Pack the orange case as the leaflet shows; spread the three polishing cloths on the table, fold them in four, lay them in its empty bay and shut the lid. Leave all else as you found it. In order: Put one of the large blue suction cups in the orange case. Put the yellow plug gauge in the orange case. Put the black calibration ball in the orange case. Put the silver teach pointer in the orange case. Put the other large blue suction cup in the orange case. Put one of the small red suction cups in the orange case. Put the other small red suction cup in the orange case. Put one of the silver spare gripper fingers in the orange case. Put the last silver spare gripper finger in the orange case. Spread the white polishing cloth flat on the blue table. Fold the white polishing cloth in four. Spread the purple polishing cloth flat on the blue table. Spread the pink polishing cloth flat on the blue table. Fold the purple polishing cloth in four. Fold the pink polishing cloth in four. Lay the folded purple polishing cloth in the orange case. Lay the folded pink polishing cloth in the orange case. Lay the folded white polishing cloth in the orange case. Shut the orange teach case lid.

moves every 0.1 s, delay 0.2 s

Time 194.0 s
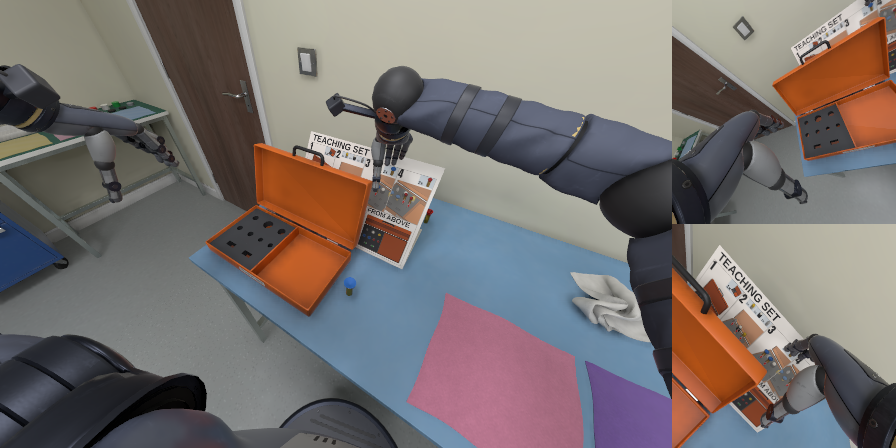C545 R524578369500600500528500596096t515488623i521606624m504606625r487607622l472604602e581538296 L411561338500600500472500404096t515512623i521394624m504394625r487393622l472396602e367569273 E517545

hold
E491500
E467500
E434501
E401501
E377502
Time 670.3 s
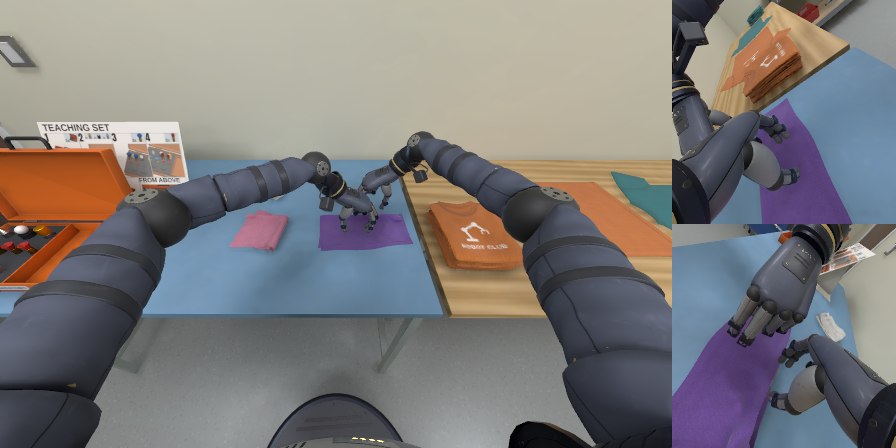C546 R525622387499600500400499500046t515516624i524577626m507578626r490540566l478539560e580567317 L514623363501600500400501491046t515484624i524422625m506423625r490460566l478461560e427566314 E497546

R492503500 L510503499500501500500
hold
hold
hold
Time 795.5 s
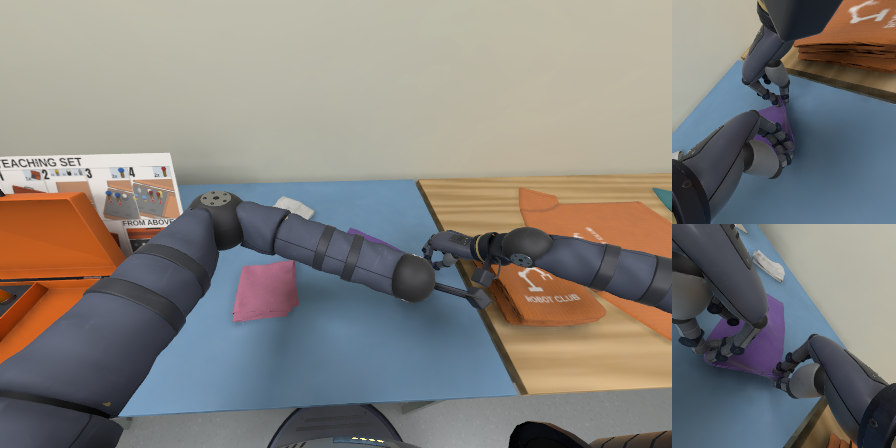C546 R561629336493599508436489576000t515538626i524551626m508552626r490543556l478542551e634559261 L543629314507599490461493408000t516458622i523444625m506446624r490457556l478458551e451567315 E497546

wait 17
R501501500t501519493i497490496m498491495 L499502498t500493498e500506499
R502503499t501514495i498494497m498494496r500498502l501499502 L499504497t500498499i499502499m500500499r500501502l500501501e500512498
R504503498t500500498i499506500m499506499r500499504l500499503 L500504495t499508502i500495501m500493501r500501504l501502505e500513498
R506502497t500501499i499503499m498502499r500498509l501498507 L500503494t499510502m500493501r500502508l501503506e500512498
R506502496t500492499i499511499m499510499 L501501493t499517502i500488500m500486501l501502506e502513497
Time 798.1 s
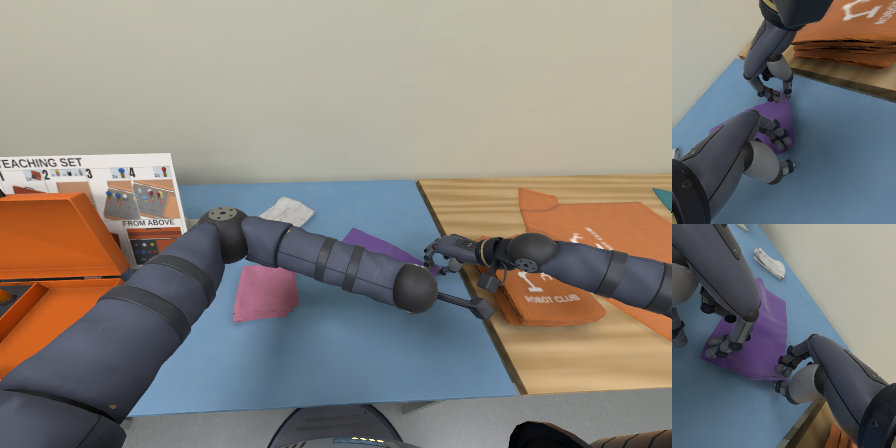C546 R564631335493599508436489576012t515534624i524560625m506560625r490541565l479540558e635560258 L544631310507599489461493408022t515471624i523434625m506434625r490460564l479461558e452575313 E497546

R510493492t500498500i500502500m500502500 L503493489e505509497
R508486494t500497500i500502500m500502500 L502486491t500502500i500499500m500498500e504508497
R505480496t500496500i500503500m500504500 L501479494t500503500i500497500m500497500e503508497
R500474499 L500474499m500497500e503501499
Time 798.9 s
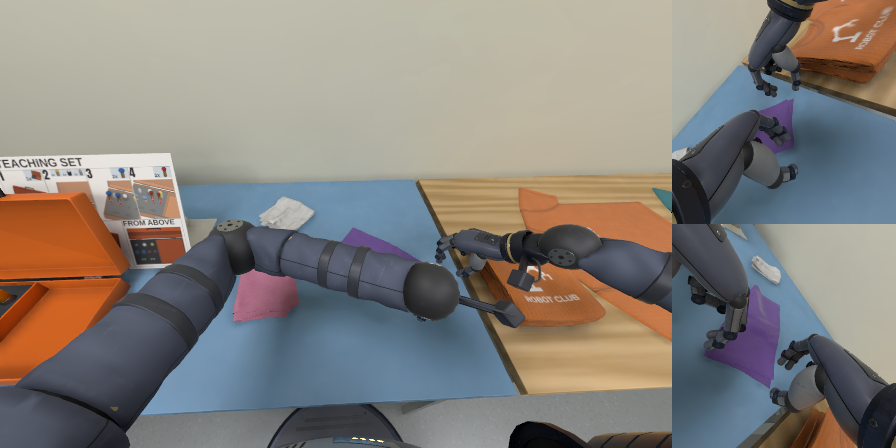C546 R569619331493599509436489576038t515521624i524573625m506573625r490541566l479539559e636558248 L545620305507599489461493408037t515479624i524427625m506427625r490460566l479461559e454579312 E497546

R491485515497496497500 L473487506505518502500
R490487515497496497500 L474488505505518501500
R489490515497496497500t500499500m500501500 L475489506504518501500t500502500i500499500m500499500
R488492515498496498500 L476491506503518501500
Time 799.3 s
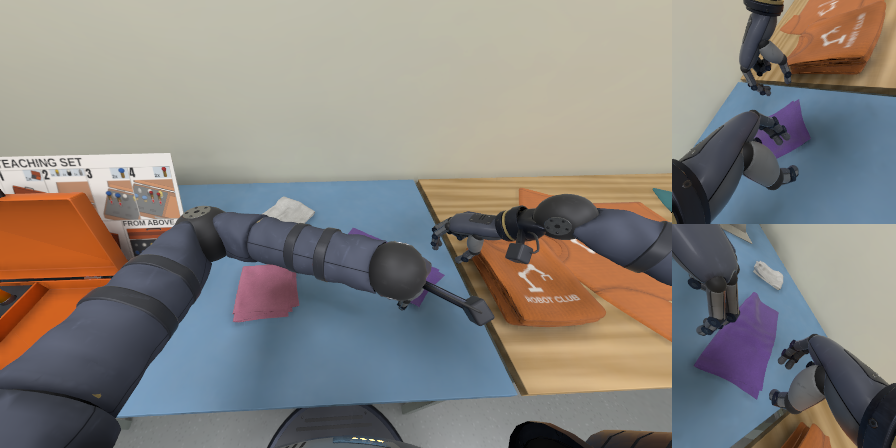C546 R566612336497600504431495572041t515519624i524575625m506575625r490541566l479539559e635557256 L535613308502600495441497419041t515481624i524425626m506425625r490460566l479461559e442574314 E497546

R487493516499496499500t500498500i500502500m500502500 L477494506501518501500i500499500m500499500
R486495516500497499500 L479496505500518500500i500499500
R486496516500497499500 L480498505500518500500
R486498516500497500500 L480499505500518500500e470494492
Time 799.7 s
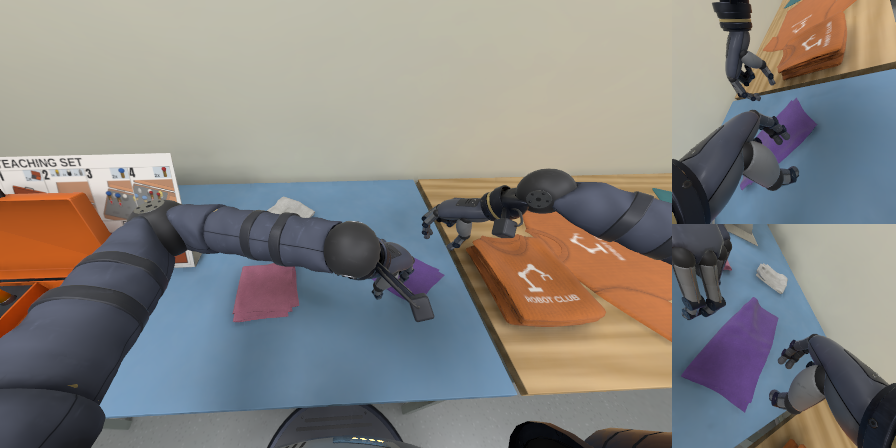C546 R561609342499600500427499568043t515518624i524575625m506576625r490541566l479539559e632555267 L524610310500600500422500438044t514483624i524424626m506424625r490460566l479461559e426571313 E497546

R485499516500497500500t500499500m500501500 L480499506500518500500m500499500
R485499515500498500500 L480498506500518500500
R486499515500498500500 L480498505500518500500
R488498514500498500500 L481498505500518500500
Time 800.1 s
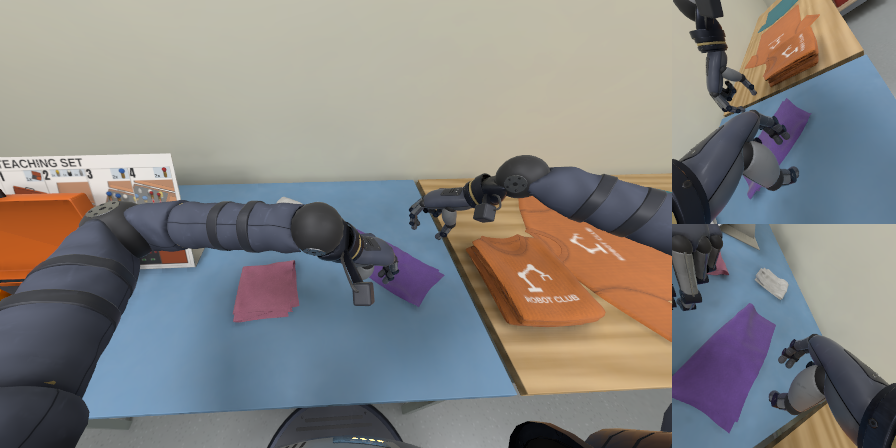C546 R555608349500600500424500565045t515517624i524577625m506577625r490541566l479539559e628555277 L516609312500600500408500461044t514483624i524424626m506424625r490460566l479461559e413569310 E497546

R490499512501498500500i500501500 L481499505500519500500i500499500
R492499508501498500500 L481499505499519501500
R494499506 L481499505499518501500
L480498506500518500500
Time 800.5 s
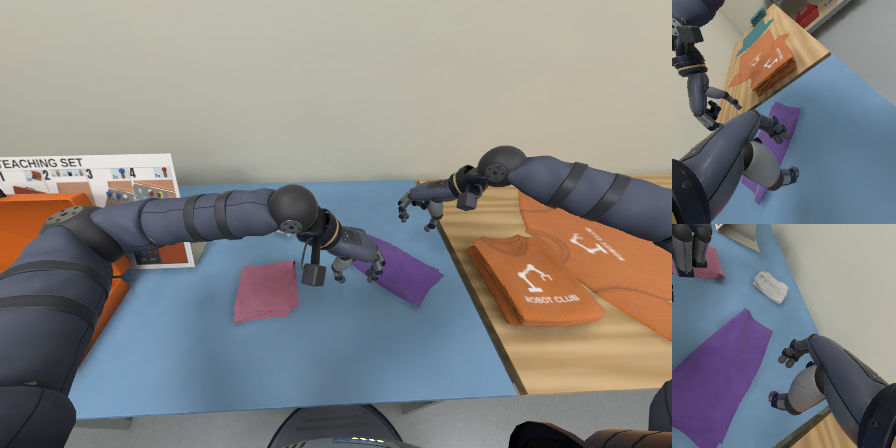C546 R549607355500600500422500562046t515516624i524577625m506578625r490541566l479539559e624554284 L507608315500600500401500487045t514483624i524423626m506423625r490460566l479461559e404568306 E497546

R499500501 L480498505500518500500t500501500m500499500
L483499504500516500500
L486499504500514500500
L489499503500511500500
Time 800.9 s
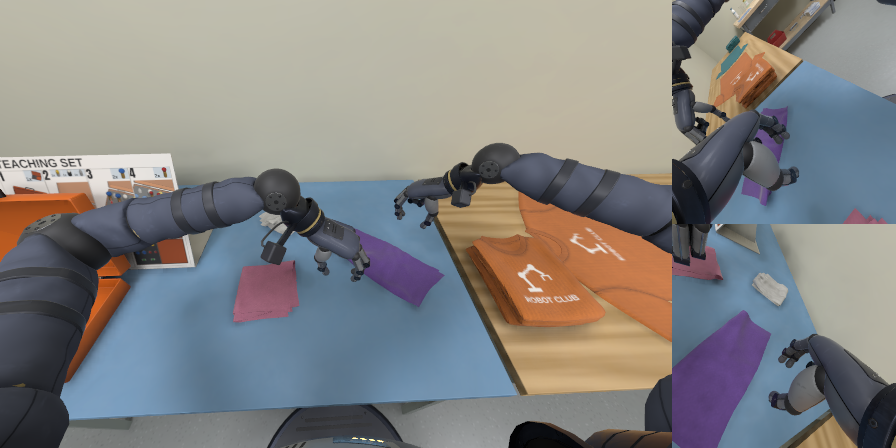C546 R548607357500600500421500561046t515516624i524577625m506578625r490541566l479539559e623554286 L499608317500600500401500513045t514483624i524423626m506423625r490460566l479461559e399569303 E497546

L492499502500507500500
L496500501500504500500
hold
hold
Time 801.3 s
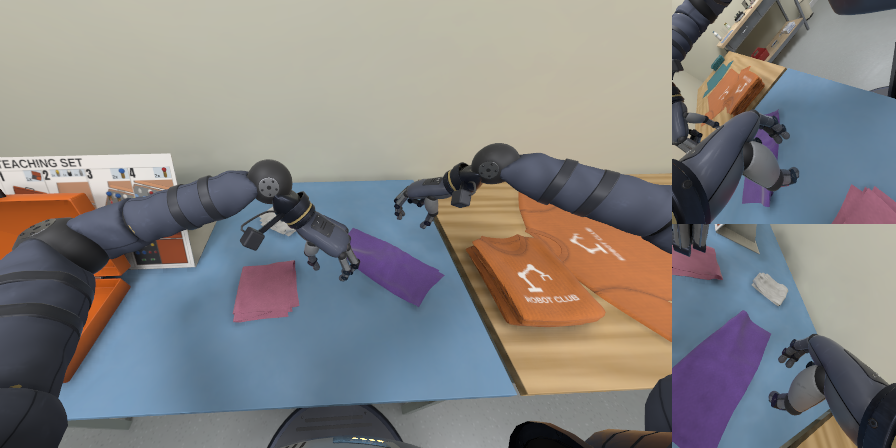C546 R548607357500600501421500561046t515516624i524577625m506578625r490541566l479539559e623554286 L494607318500600500404500529046t514484624i524423626m506422625r490460566l479461559e398570302 E497546

hold
hold
R501500498500502500500 L501500502500498500500
R502501497500504500500 L502501505500496500500m500501500
R504502495500507500500 L503502508500493500500
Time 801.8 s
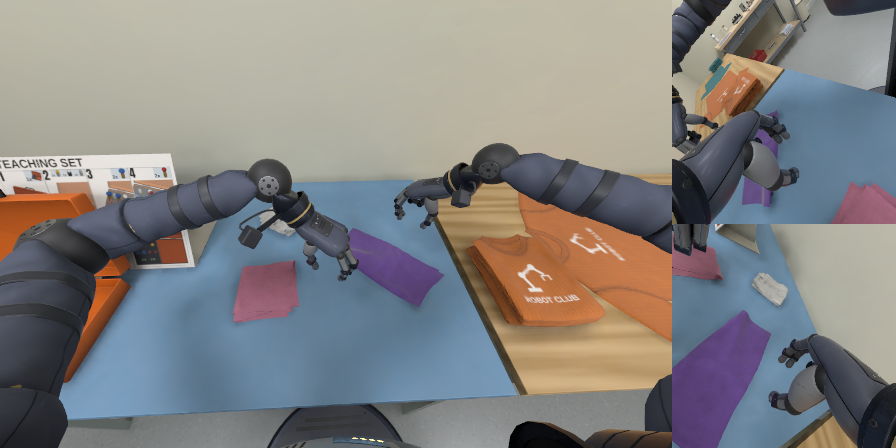C546 R548607357500600501421500561046t515516624i524577625m506578625r490541566l479539559e622554286 L494607318500600500405500531046t514484624i524423626m506422625r490460566l479461559e398570302 E497546

R506503493500510500500t500501500 L504502510500491500500t501500500
R508503491500514500500i500499500m500499500 L505503513500490500500e502497502
R509503489500516500500i500501500m500501500 L507503515500488500500t500499500i500501500e503495503
R509504488500516500500t501505500i500498500m500498500r500500499 L507504517500486500500t500499500
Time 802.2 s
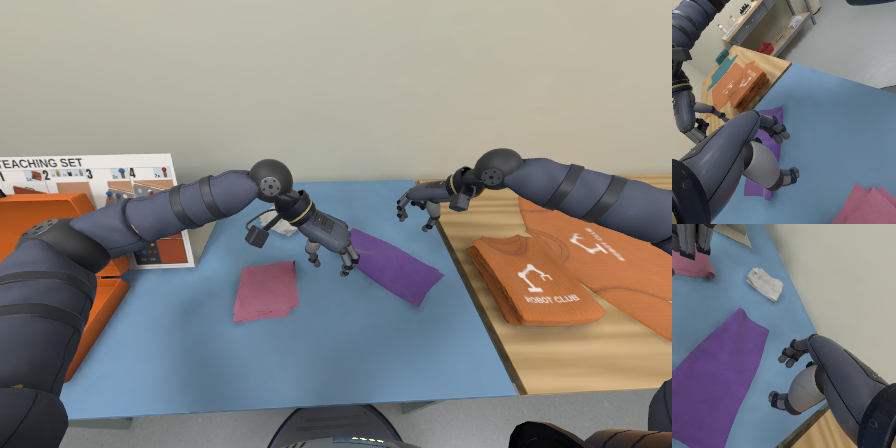C546 R549608355500600500428500569046t515516624i524577625m506578625r490541566l479539559e624555283 L495608321500600500402500522046t515484624i524423626m506423625r490460566l479461559e399570302 E497546

R509504489500516500500t500501500r500499500 L508504517500486500500
R509505489500516500500t500504500r500500499 L508504517501486500500m500501500
R509504489500517500500t500499500r500500501 L508504518501485500500i500501500
R509504489500517500500 L507504518500485500500t500495500i500503500m500502500r500500499
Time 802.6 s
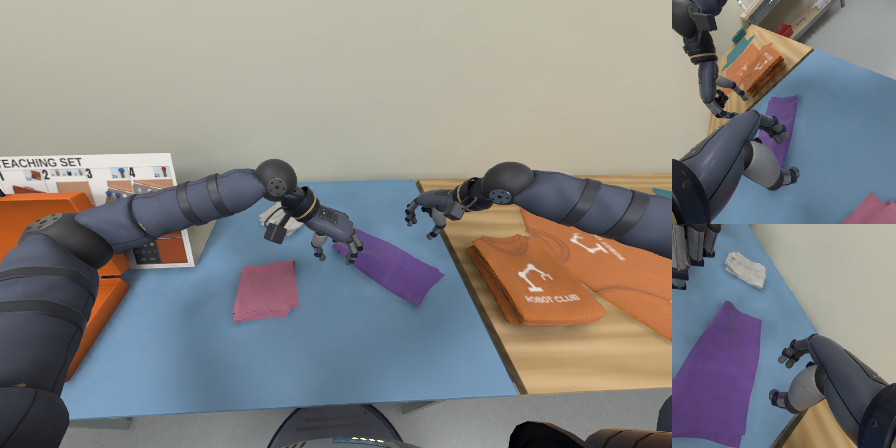C546 R553609350500600500446500584042t515520624i524576625m506576625r490540566l479539559e627555278 L498609328500600499400500503045t515483624i524424626m506423625r490460566l479461559e400569304 E497546

R509504489500516500500e504498491 L507504517500486500500t500499500i500501500m500501500r499500500
R509505489499516500500 L508504518501486500500t500495500i500503500m500502500r500500499
R509504489499516500500i500501500m500501500 L508504518501485500500t500501500i501500500m500501500r500500501
R509505489500516500500t500505499i500499500m500498500r500500499 L508504518500485500500i500499500
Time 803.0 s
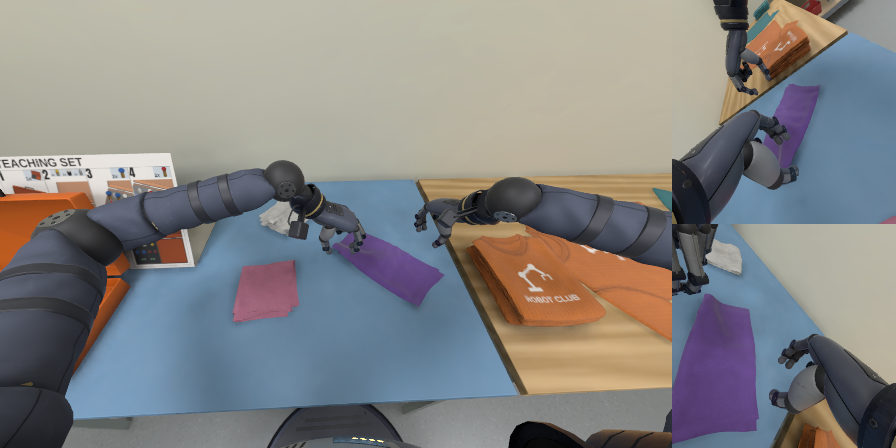C546 R557611345500600501468499595042t515519624i524576625m506576625r490540566l479539559e630555273 L501611336500600499402500481040t515480624i524426626m506425625r490460566l479461559e403568305 E497546

R509505489500516500500t500501500m500499500 L508505518500486500500t500501500i500499500
R507505489500517500500t500504500m500498500 L508506518501486500500
R506507489500517500500t500498501 L509508518501485500500
R503510489500516500500 L511511519501485500500e515501506
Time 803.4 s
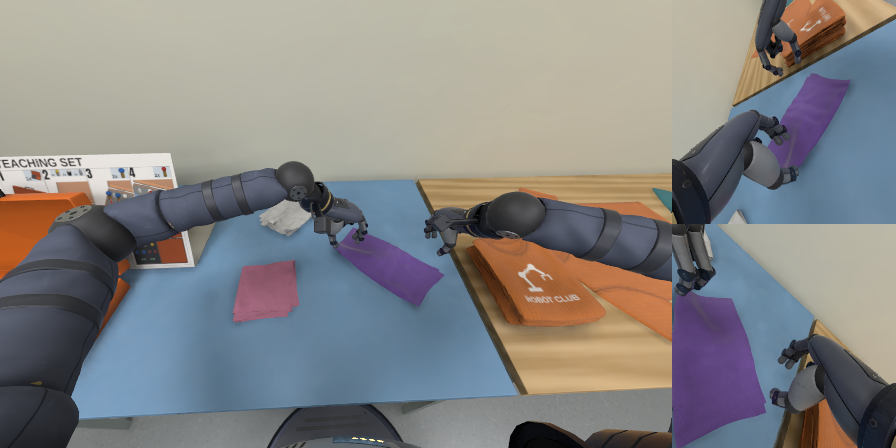C546 R561613341500600500491500600039t515521624i524575625m506575625r490540566l479539559e631556271 L505613344500600499408500461040t515481624i524425626m506426625r490460566l479461559e408568308 E497546

R500512489500516500500 L513513520501486500500i500501500e519501507
R496515490500516500500t500499500 L514514521501487499500
R494516491500516500500 L513515520500487499500
R493516491500514499500 L512515517501488499500
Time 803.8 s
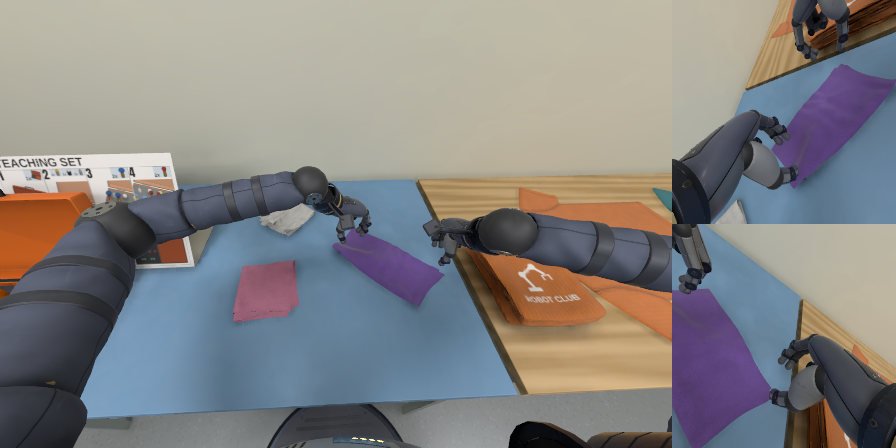C546 R563617336499600501516499599040t515520625i524575625m506574625r490540566l479539559e630557272 L509617352500600500419500442040t515481624i524425626m506426625r490460567l479461559e414569310 E497546

R494514492500512499500 L511513515501490500500
R495511494500509500500 L509510511501493500500
R497509496500506500500 L507508508501495500500
R498511498500503500500e496501507 L503511504501497500500
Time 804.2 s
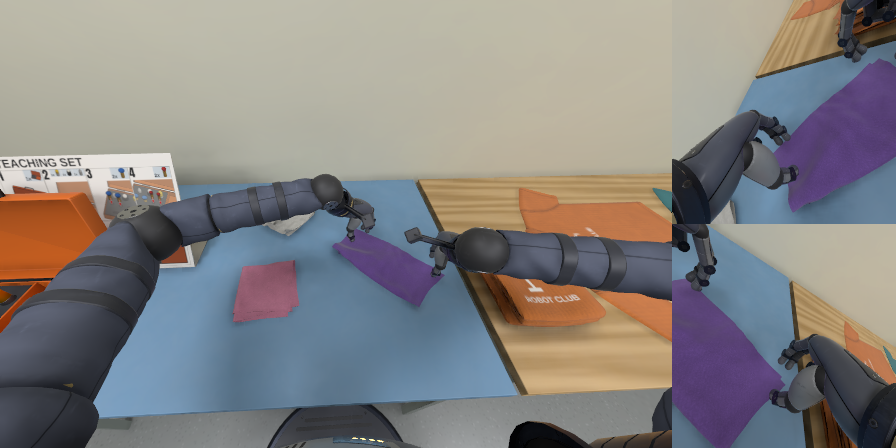C546 R560624332500600501536499593040t515519625i524575625m506574625r490540566l479539559e626561280 L515624360501600500430501429040t515480624i524426626m506426625r490460567l479461559e422572312 E497546

R499514499 L501514501
R500513500 L499514500
R500511499 L500511500
R500507499 L500506500
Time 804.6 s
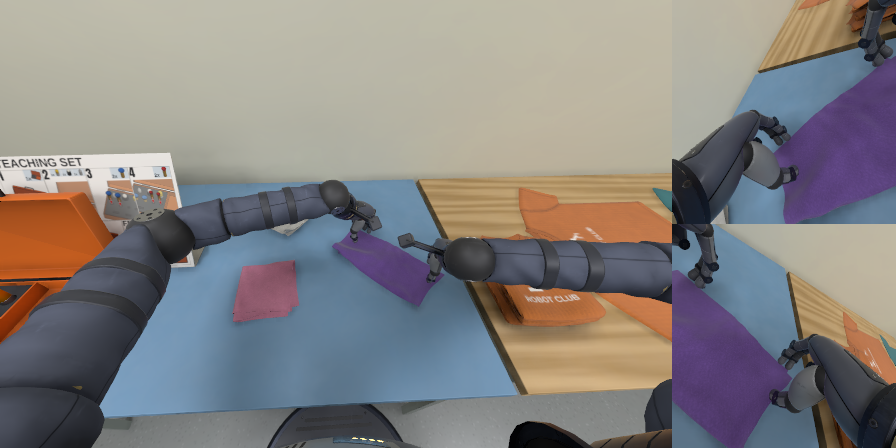C546 R559628331500600501542499591040t515519625i524575625m506574625r490540566l479539559e624562283 L516628362501600501433501425040t515480624i524426626m506426625r490460567l479461559e425575312 E497546

hold
hold
hold
R500502500499501499500 L500503500500500499500
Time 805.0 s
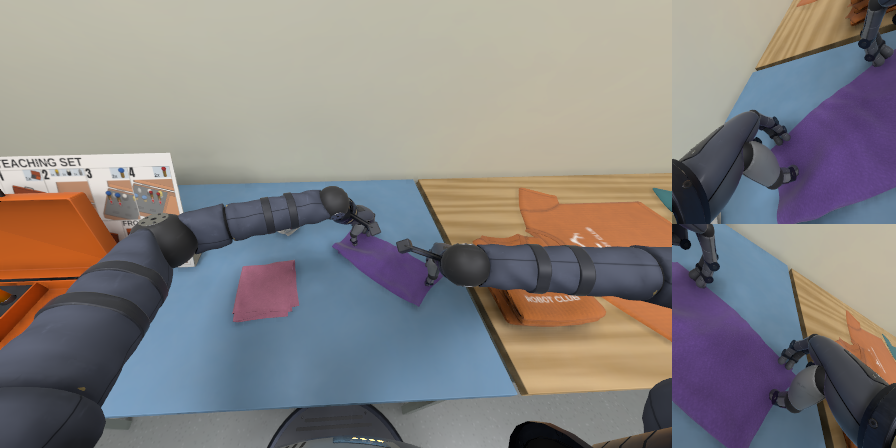C546 R559632331500600501542499591040t515519625i524575625m506574625r490540566l479539559e624563283 L516631362501600501433501426040t515480624i524426626m506426625r490460567l479461559e426577312 E497546

R500504501 L500505500
R499505501 L499505500
R499504500 L500504500
Rm500501501 L500504500
Rt501500500
